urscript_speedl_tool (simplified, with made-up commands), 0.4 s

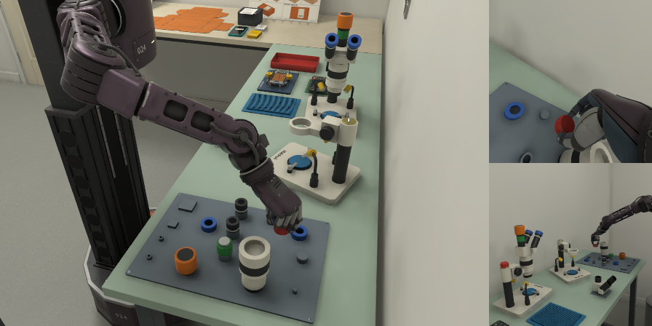R 75 545 545, 0 100 0, 84 0 -55, 16, tips 13 20 105, 13 58 105, 5 38 53, -9 36 47, -18 35 43. Base. Camera 651, 0 59 81, 100 0 0

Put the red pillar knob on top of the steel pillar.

speedl(in_tool([-0.011, -0.007, -0.030, 0.00, 0.00, -0.57]), a=5)
rq_move(253)
set_thumb([0.000, 0.000, 0.000])
set_index([0.000, 0.000, 0.000])
set_middle([0.000, 0.000, 0.000])
set_ring([0.000, 0.000, 0.000])
set_little([0.000, 0.000, 0.000])
set_base([0.000, 0.000, 0.000])
